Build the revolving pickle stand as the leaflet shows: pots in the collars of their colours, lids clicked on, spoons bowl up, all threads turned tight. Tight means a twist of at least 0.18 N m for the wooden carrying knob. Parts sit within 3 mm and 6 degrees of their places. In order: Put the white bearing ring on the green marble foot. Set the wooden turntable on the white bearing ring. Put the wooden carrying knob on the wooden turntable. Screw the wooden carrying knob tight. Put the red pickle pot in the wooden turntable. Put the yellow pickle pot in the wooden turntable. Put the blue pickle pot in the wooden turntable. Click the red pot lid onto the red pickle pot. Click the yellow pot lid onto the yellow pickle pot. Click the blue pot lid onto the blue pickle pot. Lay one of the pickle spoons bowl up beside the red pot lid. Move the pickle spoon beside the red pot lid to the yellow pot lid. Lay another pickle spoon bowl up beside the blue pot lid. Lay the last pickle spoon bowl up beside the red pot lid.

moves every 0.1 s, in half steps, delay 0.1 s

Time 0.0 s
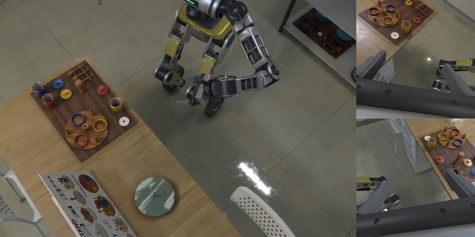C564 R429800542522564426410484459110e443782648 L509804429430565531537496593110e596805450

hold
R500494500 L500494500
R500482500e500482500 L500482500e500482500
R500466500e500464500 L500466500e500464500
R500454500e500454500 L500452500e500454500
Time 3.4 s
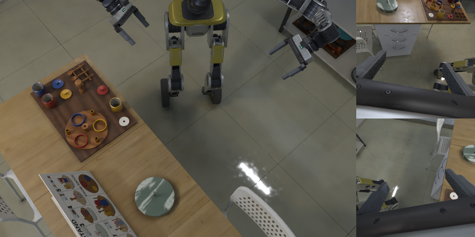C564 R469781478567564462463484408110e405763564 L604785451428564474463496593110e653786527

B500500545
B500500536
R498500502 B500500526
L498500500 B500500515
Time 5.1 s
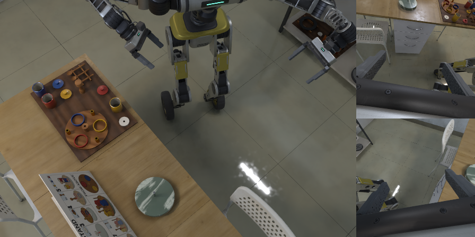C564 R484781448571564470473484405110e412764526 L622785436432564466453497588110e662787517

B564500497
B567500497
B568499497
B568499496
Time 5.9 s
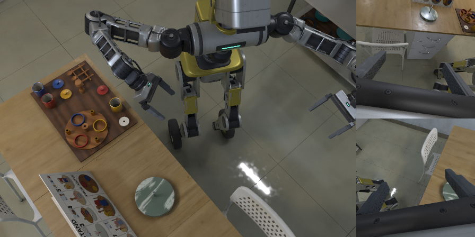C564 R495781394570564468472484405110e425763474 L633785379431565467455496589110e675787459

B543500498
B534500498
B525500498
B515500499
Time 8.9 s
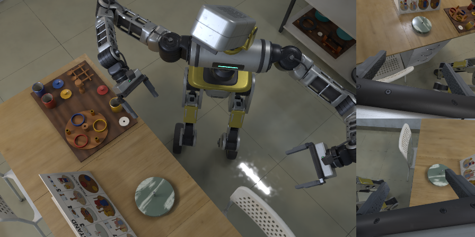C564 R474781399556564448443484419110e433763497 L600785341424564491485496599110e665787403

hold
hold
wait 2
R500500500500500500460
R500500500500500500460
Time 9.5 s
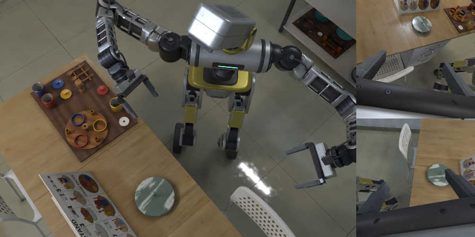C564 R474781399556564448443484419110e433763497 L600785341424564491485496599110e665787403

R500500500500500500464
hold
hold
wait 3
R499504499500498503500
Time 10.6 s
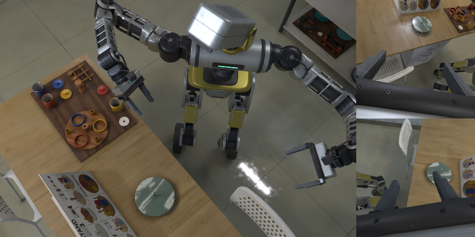C564 R473783398555568451449481416066e431761494 L600785341424564491485496599110e665787403

R495516491502484517500e486488472
R493518490502482520500e486484467
R495520488502480520500e485486462
R494524487502476520500e484488458
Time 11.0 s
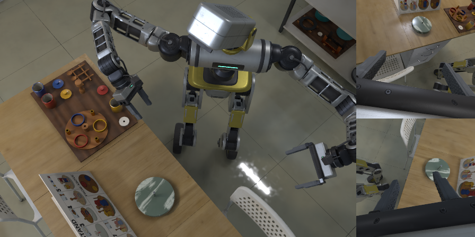C564 R472787396551576459464476410066e428758487 L600785341424564491485496599110e665787403

R492526485502474520500e484492455
R494528484502472520500e484494450
R495530483502472520500e483504448
R494534481502470517500e485506447
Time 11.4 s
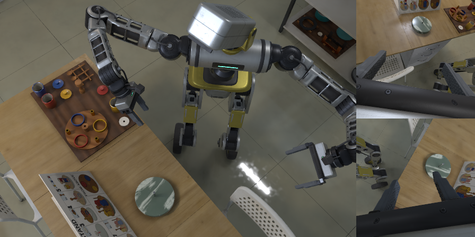C564 R471793392546584471487474404066e425757476 L600785341424564491485496599110e665787403

R494536481501470516500e487512447
R495538483501470513500e489522448
R495542483499470511500e490532453
R492546483500470508500e493538456
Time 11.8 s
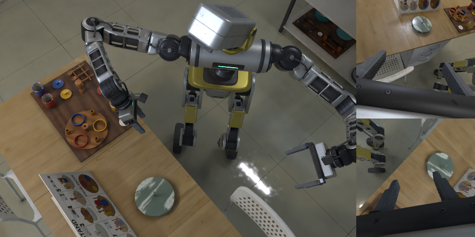C564 R470802388543589482512474404066e422762465 L600785341424565491485496599110e665787403

R491548484501472507500e495544464
R489552488501476504500e496548469
R486556494500478503500e498552477 Le499500499
R483558499501480501500e502558487
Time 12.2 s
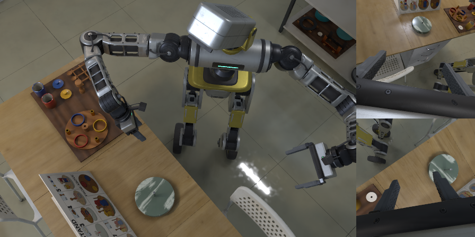C564 R468813385542590490532475408066e421772458 L600785341424565491485496599110e665787403

R480564505503482500500e504562496
R477566510504486499500e508562500
R472566517504490499500e511558509
R469566525507492499500e512554519
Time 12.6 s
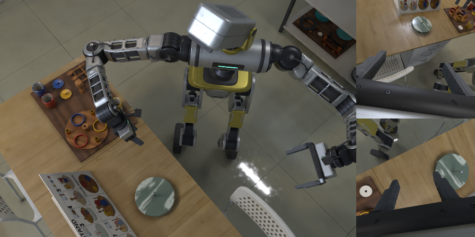C564 R462827387544590498541477412066e423786459 L600785341424564491485496599110e665786404

R466566534509494498500e514550525
R464566541509496498500e517546531
R463564549510498499500e518542535
R463560555511500501500e519536539
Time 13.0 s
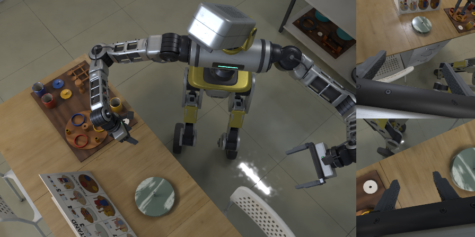C564 R455841396546589505544482412066e426796465 L600785341424564491485496599110e665786404

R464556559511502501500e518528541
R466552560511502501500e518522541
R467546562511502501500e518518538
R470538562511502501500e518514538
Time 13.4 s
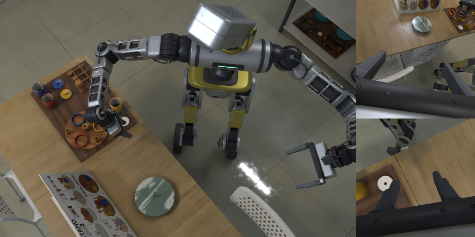C564 R447852409546588512543490410066e430802475 L600785341424564491485496599110e665786404

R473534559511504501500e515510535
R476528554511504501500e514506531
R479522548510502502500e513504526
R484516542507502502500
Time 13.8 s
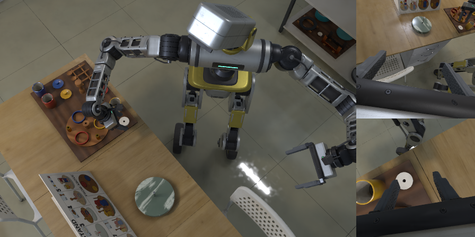C564 R441859421546587517540497409066e434803482 L600785341424564491485496599110e665786404

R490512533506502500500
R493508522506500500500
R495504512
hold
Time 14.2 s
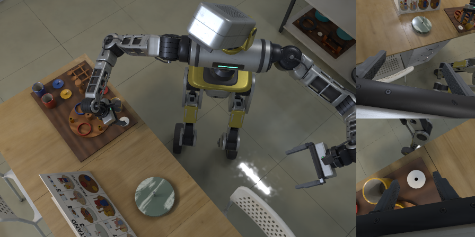C564 R440861427546587520540500408066e435803484 L600785341424564491485496599110e665786404

R500500500
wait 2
R504516502e496494501
R508534503e493488501
R511546506e497496500
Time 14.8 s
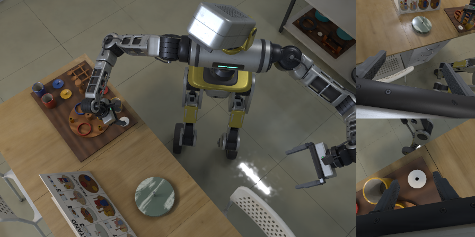C564 R440864427546587520540500408066e434802484 L600785341424565491485496599110e665786404

R514550506500502500500
R512544505
R510532505
R504518502
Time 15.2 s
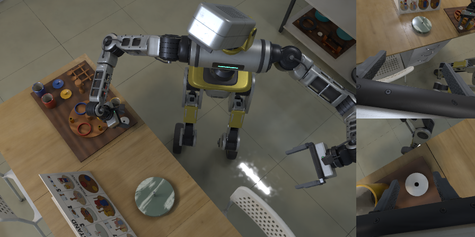C564 R443873428546586520539500408066e435804484 L600785341424564491485496599110e665786404

hold
R500500500
R501500501500500500475
hold
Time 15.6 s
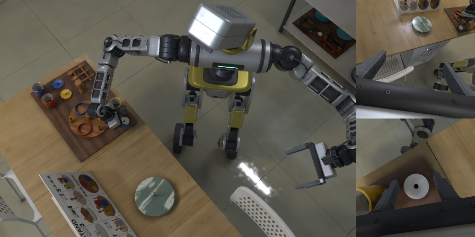C564 R443874428546587520539500408063e435804484 L600785341424564491485496599110e665786404

R500500500
hold
hold
hold
R500484497
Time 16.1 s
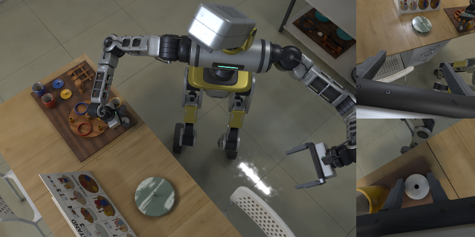C564 R443874428546587520539500408044e435804484 L600785341424564491485496599110e665786404

R505468490
R514462468500502500500
R526464445500506500500
R536462420500520500500
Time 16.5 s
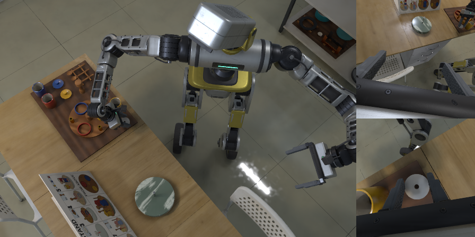C564 R447866420546587518535500407044e433803481 L600785341424565491485496599110e665786404

R544462402499538499500
R548462392499556499500e505528458
R547464388499568499500e511534461
R547468385499572499500e512534460
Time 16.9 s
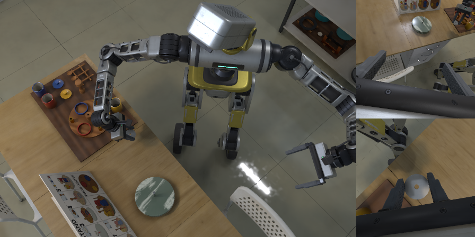C564 R456859399550587500500500400044e433808471 L600785341424565491485496599110e665786404

R546470384500572500500e514534455
R546472384500574500500e517536450
R545474385497574500500e523540445
R545476385497574500500e530542435
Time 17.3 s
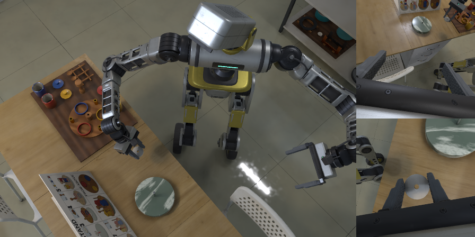C564 R466853375543587475448501414044e436815460 L600785341424565491485496599110e665786404

R543476383497574500500e540542421
R542480385500570500500e549542411
R543484389500562500500e558536403
R541490399499544501500e557524408
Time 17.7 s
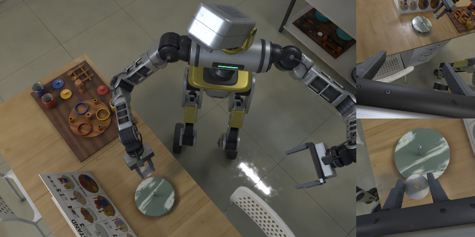C564 R476848347523587456411501454044e446823440 L600785341424565491485496599110e665786404

R537496413499524501500e550512421
R526508439497510500500
R515516465
R505514485
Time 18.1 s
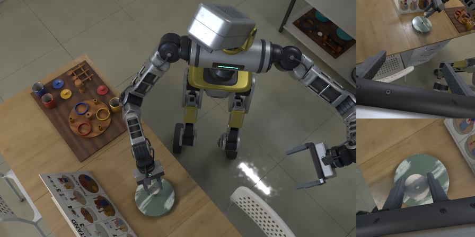C564 R481849337520586454408500460044e454825428 L600785341424565491485496599110e665786404

R503504495500500500500
hold
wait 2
R497502500
R496506498
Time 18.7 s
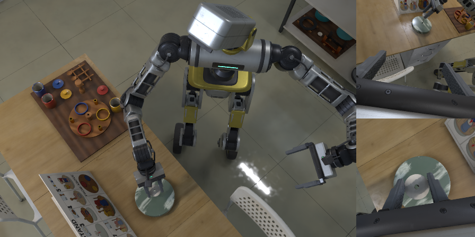C564 R481850336520586454408500460044e455825428 L600785341424564491485496599110e665786404

R495506497
R497506497
R499506499501502499500
R499510499
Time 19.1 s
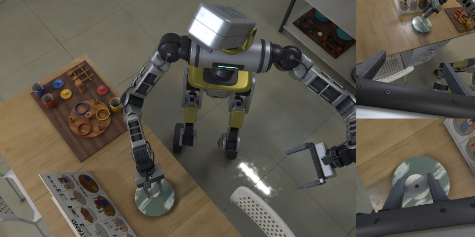C564 R481852335520587454408500461044e455825428 L600785341424564491485496599110e665786404

R500510500
R500510500
R500510500
R500508500
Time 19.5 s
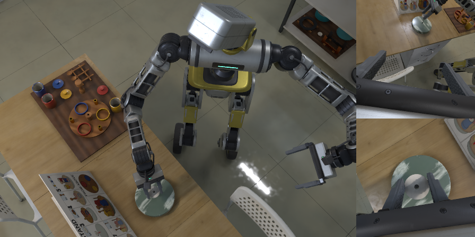C564 R480853335520587454408501461044e455826428 L600785341424564491485496599110e665786404

R500506500
hold
hold
hold
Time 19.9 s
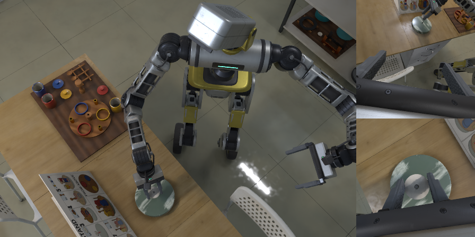C564 R480855335520587454408501461044e455826428 L600785341424564491485496599110e665786404

R500514500
R500528500
R500538500
R499544501
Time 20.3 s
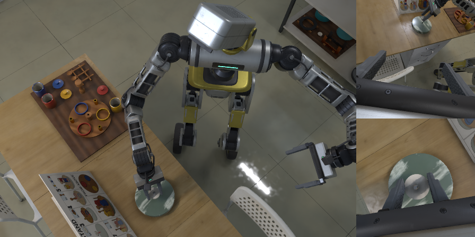C564 R480860335520587454408501461044e456827429 L600785341424564491485496599110e665786404

R500546500500500503500
R500542500
R500530500
R500518500
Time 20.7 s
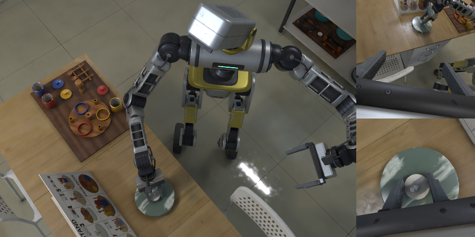C564 R480868335519587454408500461044e457829431 L600785341424564491485496599110e665786404

R500508500
hold
hold
R500500500500500500518
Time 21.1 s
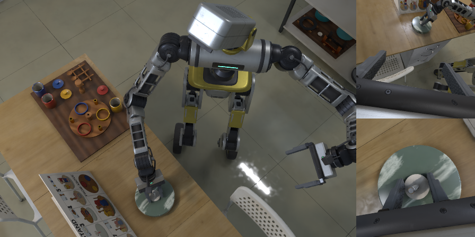C564 R480869335519587454408500461044e458829431 L600785341424564491485496599110e665786404

hold
hold
hold
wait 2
R494484514
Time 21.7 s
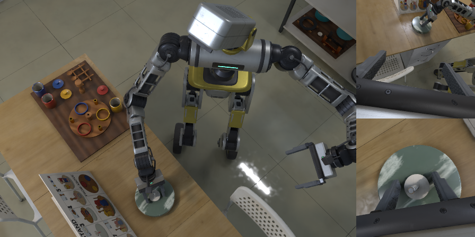C564 R480869335519587454408500461062e458829431 L600785341424564491485496599110e665786404

R486470529e484498525
R473464545499500499500
R463466560499500499497
R445472576496500498500
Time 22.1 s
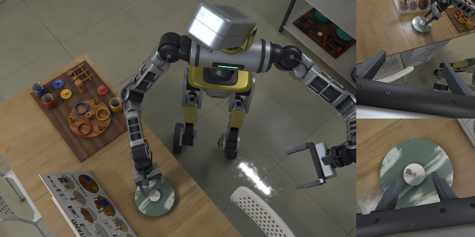C564 R475862345520586453408500461059e451827440 L600785341424564491485496599110e665786404

R430480590495500497497
R423486593492500494500e454466616
R421492592489498494495e468462620
R421496592488500495500e479460618
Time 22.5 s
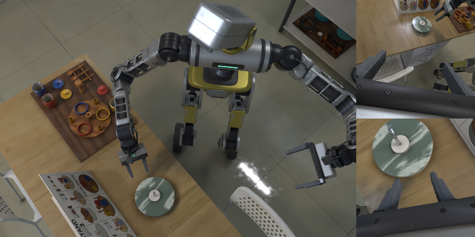C564 R459859364523582448408501461051e441820465 L600785341424564491485496599110e665786404

R420496591488500495500e498464612
R418496592490500495500e516474601
R417498590490500495500
R417500590488500495500
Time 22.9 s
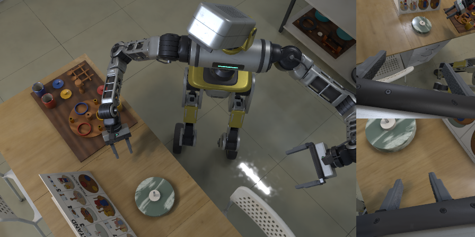C564 R442857384526577442408501460051e443814487 L600785341424564491485496599110e665786404

R417500593488500495500
R418500595490502495500
R417500593490502495500
R417500593488500495500
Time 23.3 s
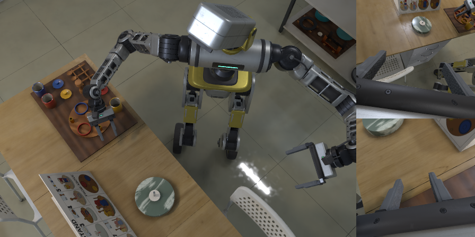C564 R424857404528571435408500461051e450812499 L600785341424564491485496599110e665786404

R418500592488500495500
R421498592490500495500
R424496589495500497500
R435496577
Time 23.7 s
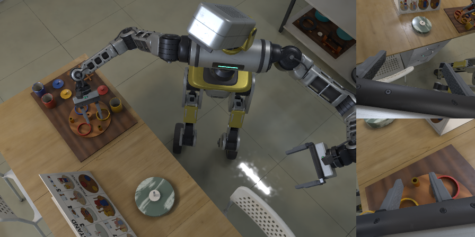C564 R407856424530564430408500460051e451811501 L600785341424564491485496599110e665786404

R448498562499500499500
R467498541
R482500522
R492500509
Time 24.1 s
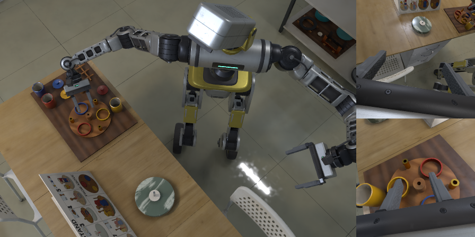C564 R398855434531563429408500460051e448808499 L600785341424564491485496599110e665786404

hold
hold
hold
R503516495
R506532489
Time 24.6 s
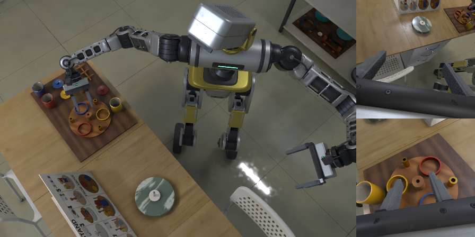C564 R398855434531564429408500460051e448809499 L600785341424564491485496599110e665786404

R507546483501502501500
R507550481
R507542483
R506530489
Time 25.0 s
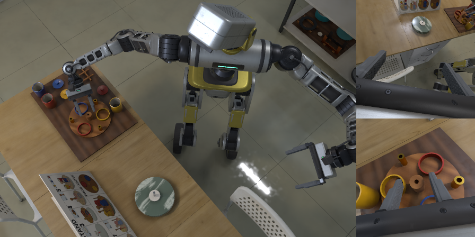C564 R400865430530564429408500461051e448812496 L600785341424564491485496599110e665786404

R503516495
hold
hold
R500500500501500499460
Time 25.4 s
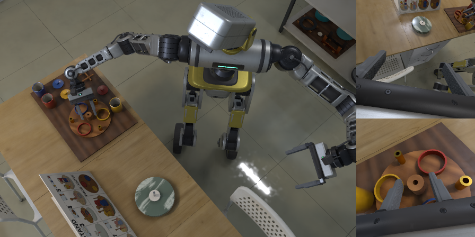C564 R400868429530564429408500461051e448813495 L600785341424564491485496599110e665786404

R500500500501500499460
R500500500500500500466
hold
hold
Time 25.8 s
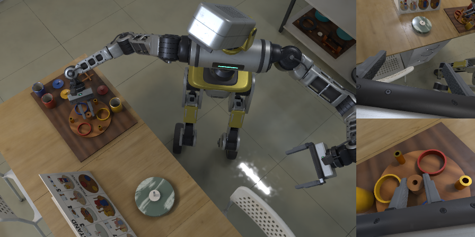C564 R400868429530564430408500461029e448813495 L600785341424564491485496599110e665786404

hold
R500482500
R500462500
R500440500e502484517
R501424499e502482520
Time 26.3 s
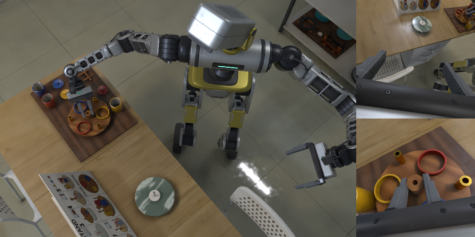C564 R400861429530565430408500461029e448811498 L600785341424564491485496599110e665786404

R508426491
R518436478
R537446454500502500500
R559454431500504500500
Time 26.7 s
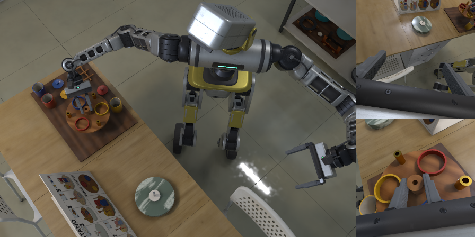C564 R405847424529565430408500462029e449808502 L600785341424565491485496599110e665786404

R573462416499506499500
R577468409497506500500
R577476407499506501500
R579480405500506500500
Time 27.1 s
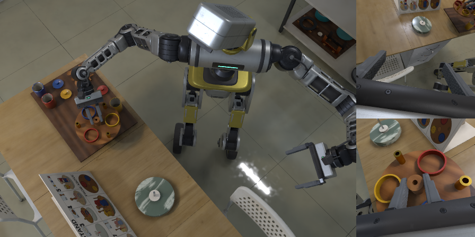C564 R421840405526565429406500466029e450808502 L600785341424565491485496599110e665786404

R579484405499506499500
R579488405499506499500
R580492404500506500500
R580494404500506500500
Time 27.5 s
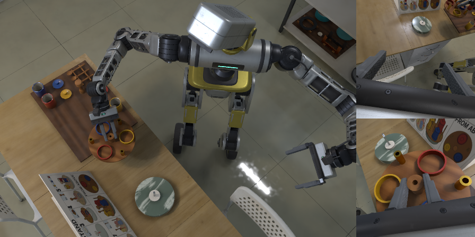C564 R439838384523565428404501470029e443808494 L600785341424565491485496599110e665786404

R580496404499508501500e460506426
R579498405499508501500e467514412
R577500407499506499500e476522401
R574506409499506499500e494536395
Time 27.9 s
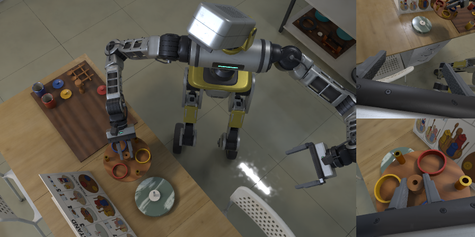C564 R456838364519565426403501476029e436811475 L600785341424565491485496599110e665786404

R574512409e519554392
R576514408499504501500
R573516413
R565520423
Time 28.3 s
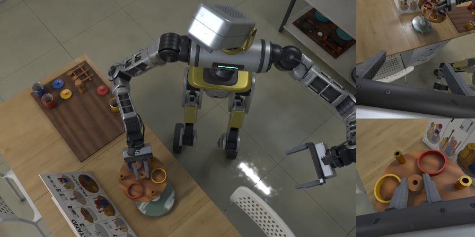C564 R474841343517564425402501479029e443823453 L600785341424565491485496599110e665786404

R547518445
R529514466
R512508484
hold
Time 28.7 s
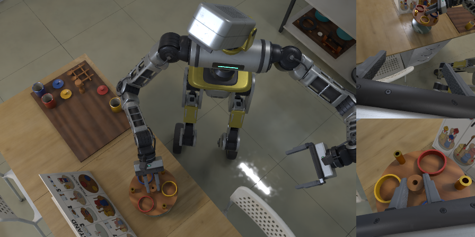C564 R480844336516564425402500479029e450827444 L600785341424565491485496599110e665786404

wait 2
R500502500
R500506500500502500500
R500508500
R500508500
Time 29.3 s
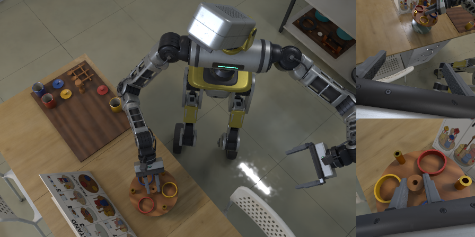C564 R480845336516564425402500480029e450828444 L600785341424564491485496599110e665786404

R500508500
R500508500
R500508500
R500506500
